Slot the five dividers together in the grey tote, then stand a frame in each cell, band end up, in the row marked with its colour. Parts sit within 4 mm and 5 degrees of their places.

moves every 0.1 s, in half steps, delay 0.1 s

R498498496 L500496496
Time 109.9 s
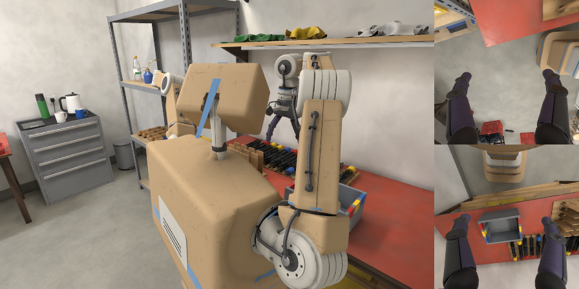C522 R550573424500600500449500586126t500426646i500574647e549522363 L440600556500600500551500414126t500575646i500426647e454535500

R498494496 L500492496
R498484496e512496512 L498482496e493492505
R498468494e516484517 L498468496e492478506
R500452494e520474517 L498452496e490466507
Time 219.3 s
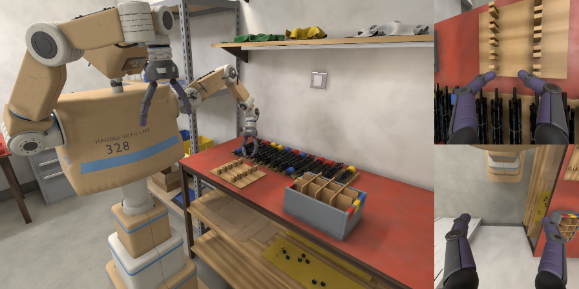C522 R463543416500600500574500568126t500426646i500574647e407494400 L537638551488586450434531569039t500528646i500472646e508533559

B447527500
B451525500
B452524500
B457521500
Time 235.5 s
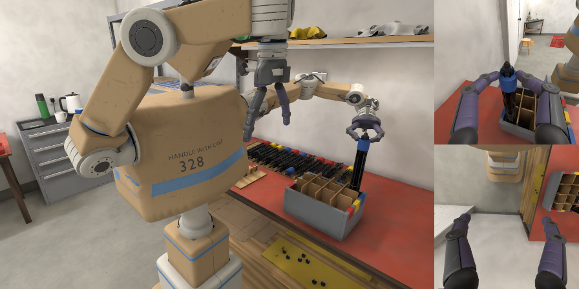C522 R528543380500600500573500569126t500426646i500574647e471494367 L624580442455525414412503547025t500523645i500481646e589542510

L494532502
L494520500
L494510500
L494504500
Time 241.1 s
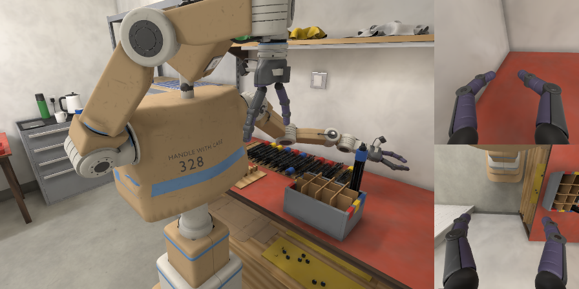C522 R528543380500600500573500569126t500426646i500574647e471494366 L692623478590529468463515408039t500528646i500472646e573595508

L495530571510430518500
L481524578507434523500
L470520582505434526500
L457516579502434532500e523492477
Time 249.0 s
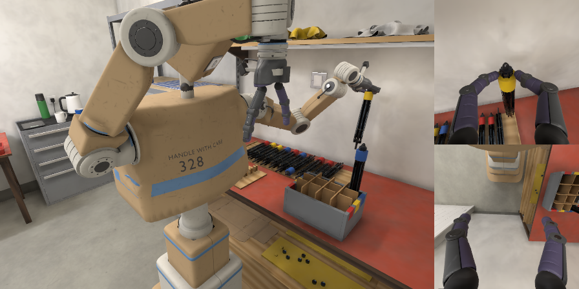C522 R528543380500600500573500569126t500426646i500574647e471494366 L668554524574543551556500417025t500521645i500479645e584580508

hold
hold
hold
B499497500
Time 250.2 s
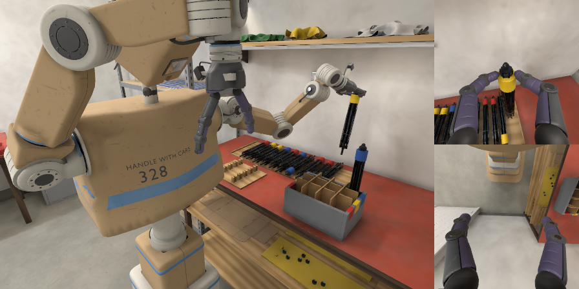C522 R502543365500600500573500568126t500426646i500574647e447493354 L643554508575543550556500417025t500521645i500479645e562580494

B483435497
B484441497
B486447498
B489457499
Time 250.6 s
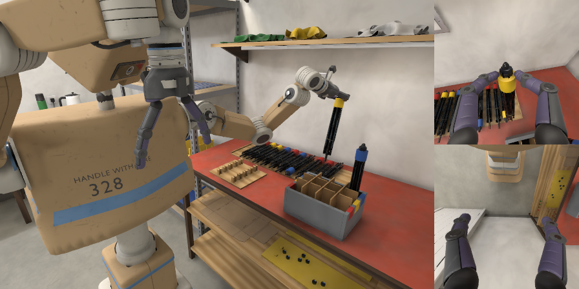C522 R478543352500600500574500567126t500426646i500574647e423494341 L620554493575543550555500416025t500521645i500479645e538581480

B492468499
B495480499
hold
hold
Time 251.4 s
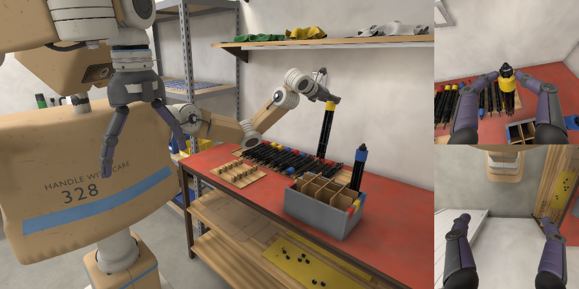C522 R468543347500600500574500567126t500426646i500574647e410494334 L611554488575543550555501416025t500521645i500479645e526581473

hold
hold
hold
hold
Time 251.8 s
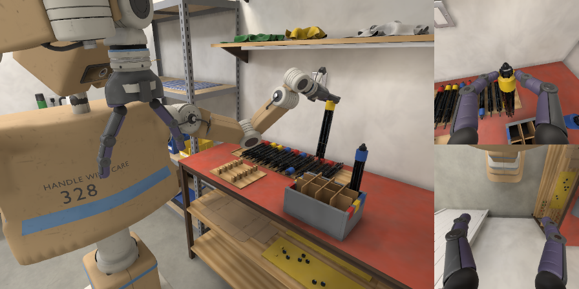C522 R468543347500600500574500567126t500426646i500574647e410494334 L610554488575543550555501416025t500521645i500479645e526581473

L493494494500502500500
L489494485501506497500
L482494468501512497500
L475492452502518495500
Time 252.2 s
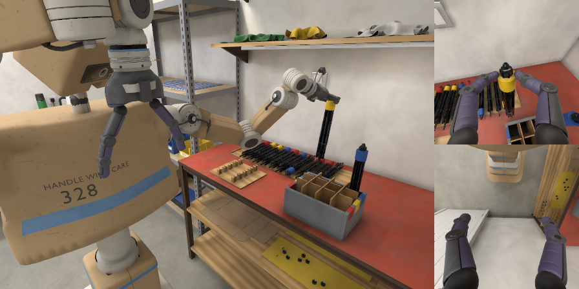C522 R468543347500600500574500567126t500426646i500574647e410494334 L610554486577542548553500415025t500521645i500479645e526581473

L469488431504526494500
L464488415503532492500
L464490404503536492500
L469490400502538490500
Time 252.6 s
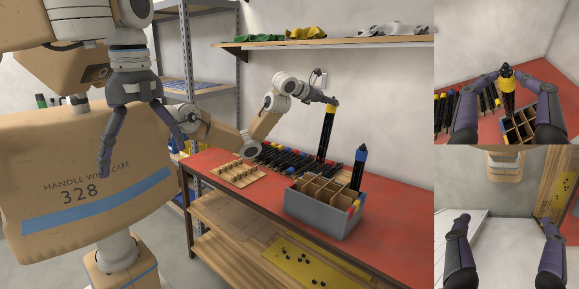C522 R468543347500600500574500567126t500426646i500574647e410494334 L604553470587538533535500406025t500521645i500479645e525589467

L481490397502538490500
L494492394501540491500
L510494400501538491500
L521496406499536492500
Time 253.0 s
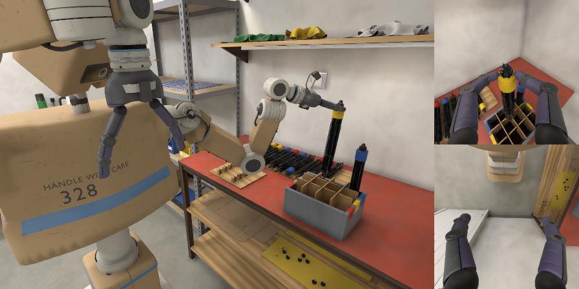C522 R468543347500600500574500567126t500426646i500574647e410494334 L601552449594532509509500400025t500521645i500479645e526596449

L527496421500530494500
L528498438500522496500
L520498461500514496500
L512496477501508497500
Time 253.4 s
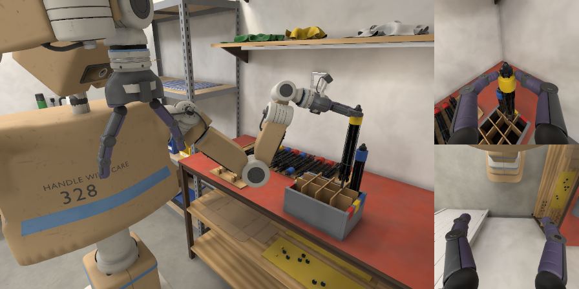C522 R468543347500600500574500567126t500426646i500574647e410494334 L607552433595528490490500401025t500521645i500479645e527597428

L502496490500504500500
hold
hold
hold
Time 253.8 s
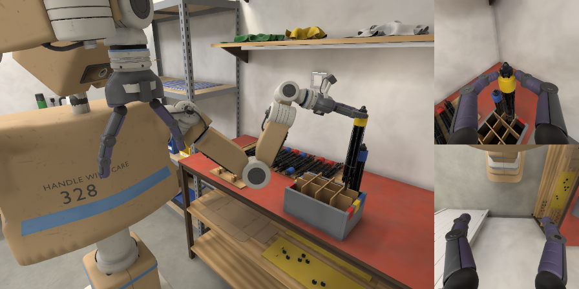C522 R468543347500600500574500567126t500426646i500574647e410494334 L609552431595528488487500401025t500521645i500479645e527595423

hold
hold
L497494503
hold
hold
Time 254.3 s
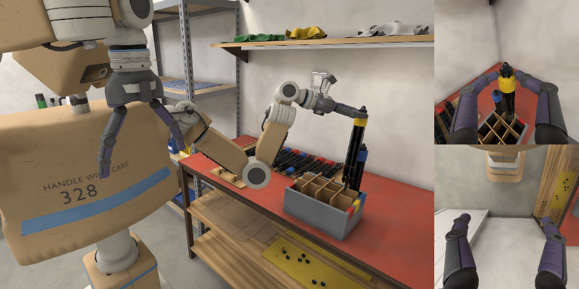C522 R468543347500600500574500567126t500426646i500574647e410494334 L609552431595528488487500401025t500521645i500479645e527595423

hold
hold
hold
hold
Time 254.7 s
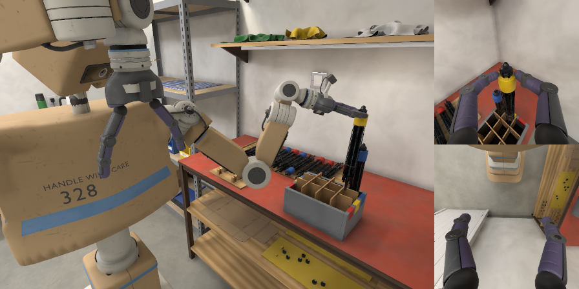C522 R468543347500600500574500567126t500426646i500574647e410494334 L609552432595528488487500401025t500521645i500479645e527595423

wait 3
L498506501501500497500
L503520501502500495500
L504542500501500493500
L504562500
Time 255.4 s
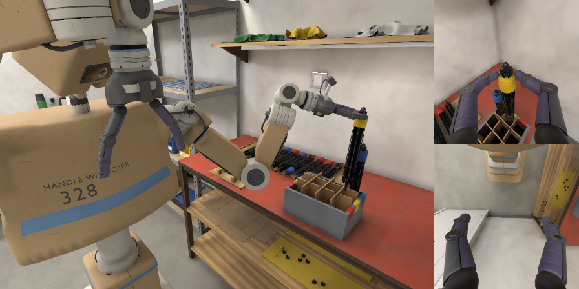C522 R468543347500600500574500567126t500426646i500574647e410494334 L609554432596527488487501401025t500521645i500479645e525597421

L501578502501500497500
L497582503
L496580502e461472408
L496572500e473466431
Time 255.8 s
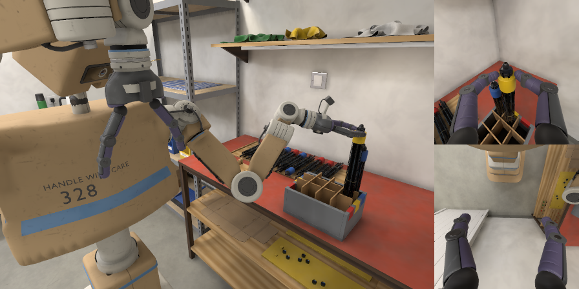C522 R468543347500600500574500567126t500426646i500574647e410494334 L611569432596524487487502401025t500521645i500479645e516597402

L496562502e485466448
L496552502
L496538502
L496524502
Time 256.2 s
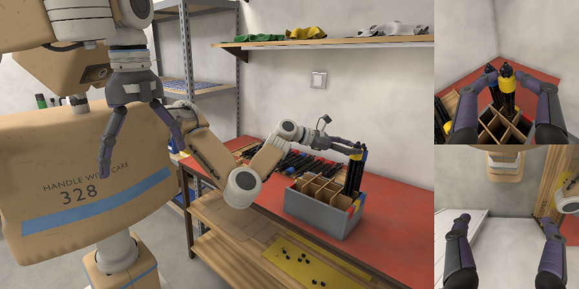C522 R468543347500600500574500567126t500426646i500574647e410494334 L611583432596524488487502401025t500521645i500479645e513588389

L494514502
L494508502
hold
hold
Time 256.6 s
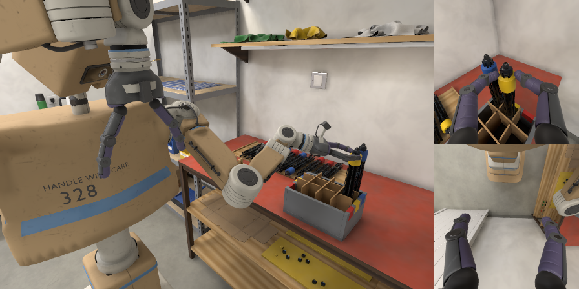C522 R468543347500600500574500567126t500426646i500574647e410494334 L611587432596524488487502401025t500521645i500479645e513586388

hold
L496498502
L496500502
L496496502
hold
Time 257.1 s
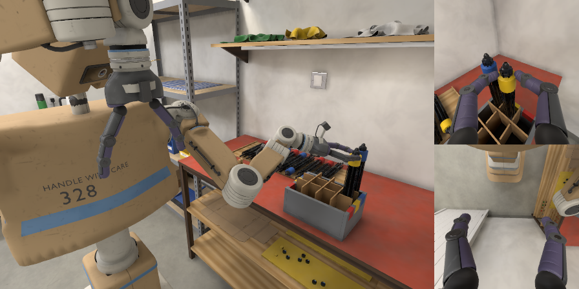C522 R468543347500600500574500567126t500426646i500574647e410494334 L611587432596524488487502401025t500521645i500479645e513586388

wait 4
Lt500476489i500536482
L496498500t500488496i500518494
Lt500501500i500500501
Lt500502500i500498500
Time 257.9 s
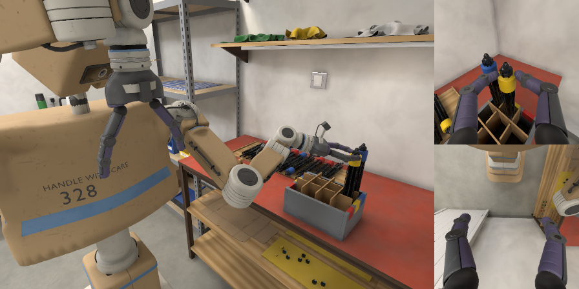C522 R468543347500600500574500567126t500426646i500574647e410494334 L611587432596524488487502401026t500522645i500479646e513586388

Lt500504500i500496500
L496496502
L496494502
Li500498500
Lt500501501i500498500
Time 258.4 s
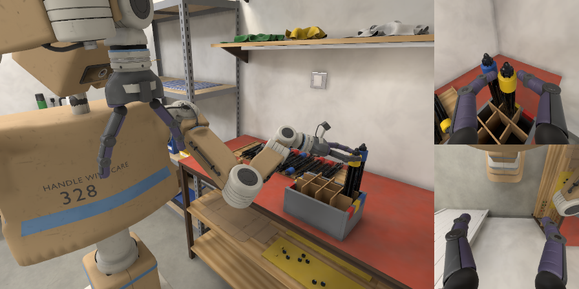C522 R468543347500600500574500567126t500426646i500574647e410494334 L611587432596524488487502401034t500526645i500475646e513586388

Lt500502501i500498500
hold
hold
Lt500501500i500499500
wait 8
L479484502
L459472506
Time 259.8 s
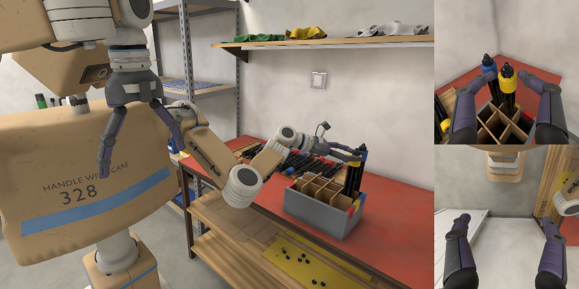C522 R468543347500600500574500567126t500426646i500574647e410494334 L610587432596524488487502401040t500529646i500472646e513586388

L445466514500498500500
L440468528500496504500
L443484550496494510500
L449502574494492516500
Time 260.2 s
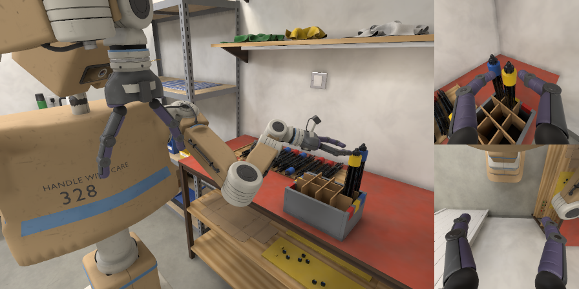C522 R468543347500600500574500567126t500426646i500574647e410494334 L601582435596525489489502401040t500529646i500472646e512583385

L458518590493488518500
L460532601491484521500e538536569
L466540604490482522500e534536575
L465542602488480523500e528538577
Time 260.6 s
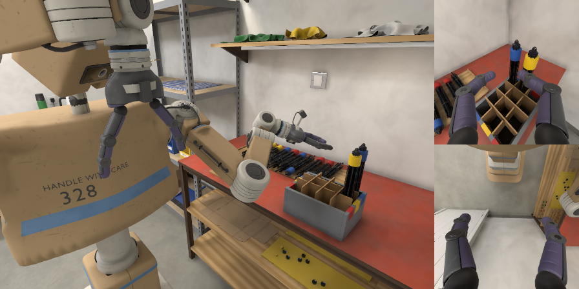C522 R468543347500600500574500567126t500426646i500574647e410494334 L593586452593537496497496400040t500529646i500472646e520585394

L464544600487478521500e518542579
L461548599486478519500
L461552597486476519500
L461554593485476517500
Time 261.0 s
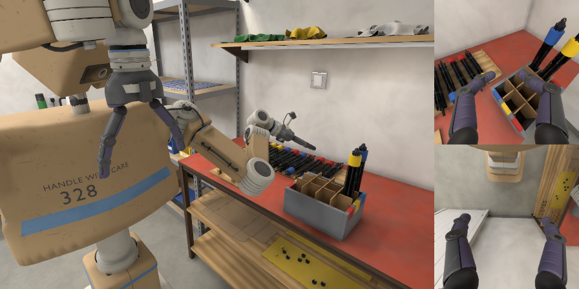C522 R468543347500600500574500567126t500426646i500574647e410494334 L586596473586550504512488402040t500529646i500472646e525592409

L460558591487474514500
L459560589486474513500
L460564586485472511500
L460564584484472509500
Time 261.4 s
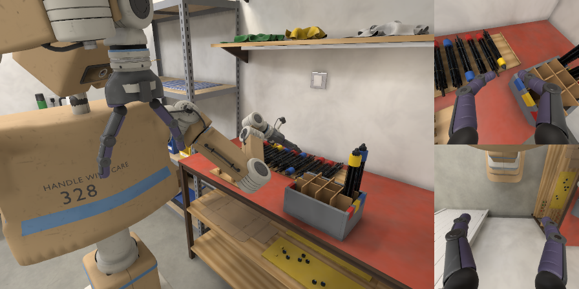C522 R468543347500600500574500567126t500426646i500574647e410494334 L579608492579560513531480407040t500529646i500472646e525599423

L460568586483472507500
L460568584485474506500
L459572583484472504500
L459570578484472504500
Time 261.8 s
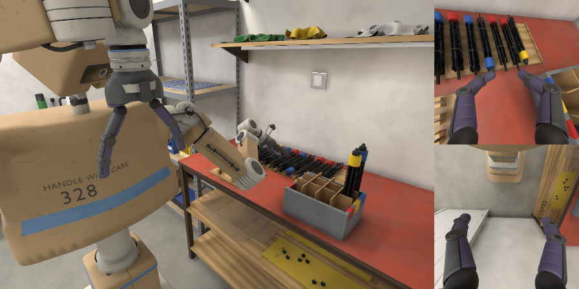C522 R468543347500600500574500567126t500426646i500574647e410494334 L572623510573566520548471417040t500529646i500472646e522603434

L464562569486476504500
L470552556490480502500
L481530532496486500500
L489510511
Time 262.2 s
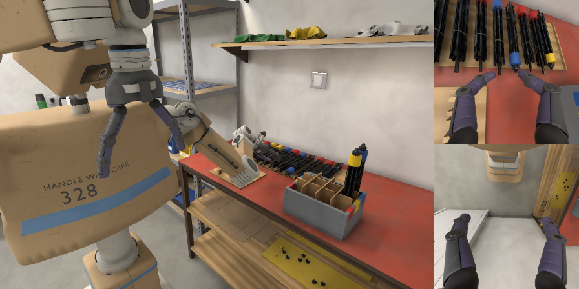C522 R468543347500600500574500567126t500426646i500574647e410494334 L565637524568569525562465430040t500529646i500472646e519605443

hold
L497496499500500500500
hold
B498502500
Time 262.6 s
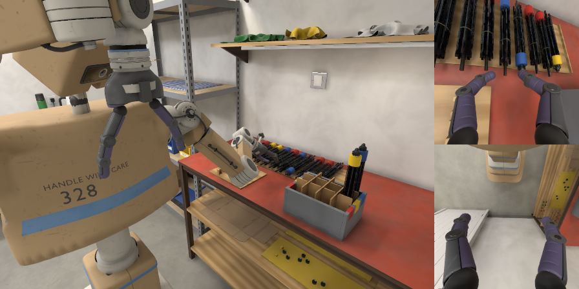C522 R468543346500600500574500567126t500426646i500574647e410494334 L564638526567569526564464432040t500529646i500472646e519606444

B493506500
B488512500
B483516500
B479521500
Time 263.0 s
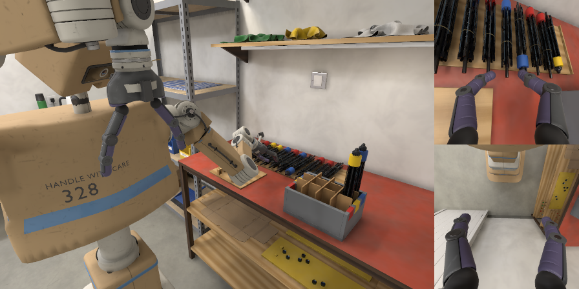C522 R468543350500600500574500567126t500426646i500574647e410494338 L564638529567569526564464432040t500529646i500472646e519606447

B474525501
B470529501
B467531500
B464534500
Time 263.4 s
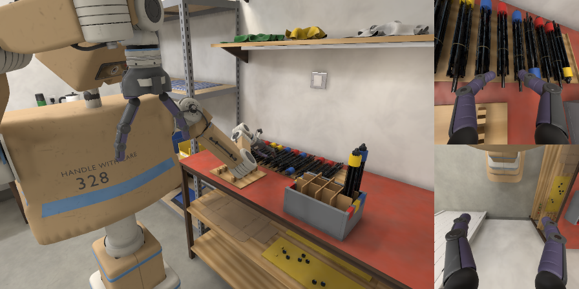C522 R468543364500600500574500567126t500426646i500574647e411494352 L564638544567569526564464432040t500529646i500472646e519606462

B462537501
B460539501
B459539501
B457541501
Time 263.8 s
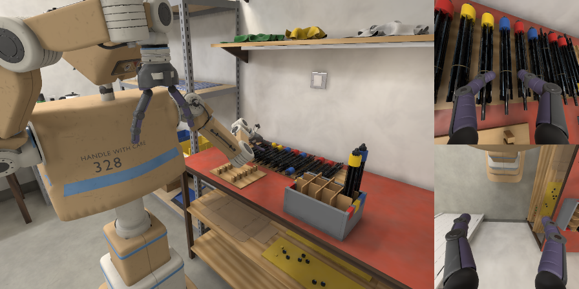C522 R469543386500600500574500568126t500426646i500574647e412494373 L565638565567570526564464432040t500529646i500472646e520606483

B458540501
B459540500
B460538500
B462537500
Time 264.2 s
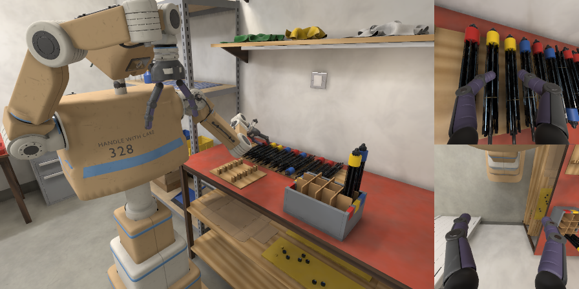C522 R469543409500600500574500568126t500426646i500574647e412494396 L565638589567569526564464432040t500529646i500472646e520606506

B465534501
B468530501
B472526501
B477522500
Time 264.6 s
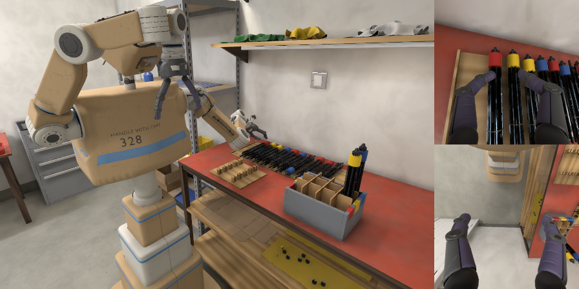C522 R470543430500600500574500568126t500426646i500574647e413494416 L565638609567570526564464432040t500529646i500472646e520606527

B481519500
B486514500
B491509500
hold
